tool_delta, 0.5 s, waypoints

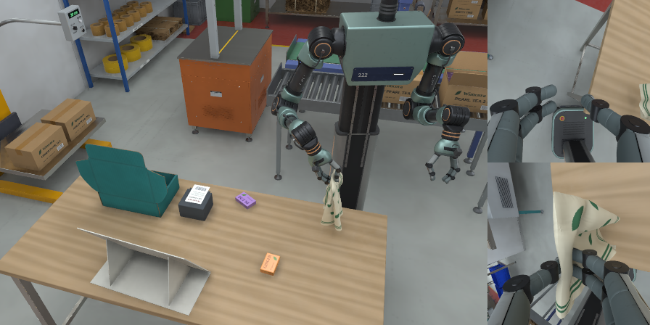R 309 1038 1192, 52 84 -15, -81 54 23, 0, tips 0 -10 145, 12 7 147, -12 6 147. L 695 1008 1152, -15 91 -38, -99 -14 6, 31, tips 0 25 145, 12 -23 147, -12 -23 147. Base. Camera 1297, -2 62 78, 100 4 0

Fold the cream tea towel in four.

R499526504488500500500t500512495i500489495m500490495 L500500500t500500500i500500500m500499499 B500500500
